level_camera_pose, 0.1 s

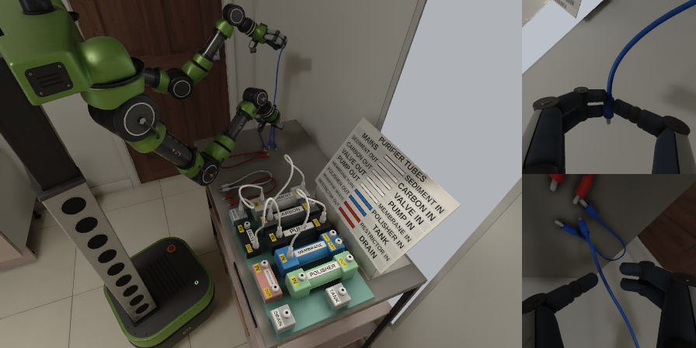R 40 778 1128, -2 78 62, -88 -31 35, 27, tips 0 -22 129, 12 21 130, -12 21 130. L 104 466 1224, 90 26 -34, 8 68 73, 6, tips 0 11 126, 12 -11 130, -12 -11 130. Base. Camera 1757, 1 70 72, 100 -1 0
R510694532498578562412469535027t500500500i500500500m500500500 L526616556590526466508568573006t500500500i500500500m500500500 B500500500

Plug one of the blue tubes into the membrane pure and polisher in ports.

R510698532496579561411469535026i500500501m500501500 L527623556591522465510569572000t500485489i500514491m500515491
